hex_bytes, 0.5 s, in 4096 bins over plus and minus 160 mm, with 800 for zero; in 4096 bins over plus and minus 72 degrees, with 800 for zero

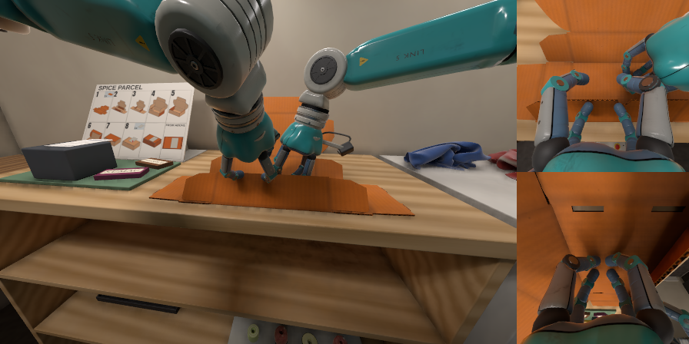R 60 146 352, -29 96 5, -77 -20 -61, 17, tips 0 -14 122, 14 0 122, 0 17 123, -17 0 123. L -10 93 315, 9 70 71, 77 -50 40, 52, tips 0 34 123, 34 0 123, 0 -31 122, -34 0 123. Base. Camera 164, 0 33 94, 100 0 0

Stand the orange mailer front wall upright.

7F280F7B1800800800B8D8007CD8028118008038008008008008008007567636688008008009038008008008008008008007DC80A800800800800800800
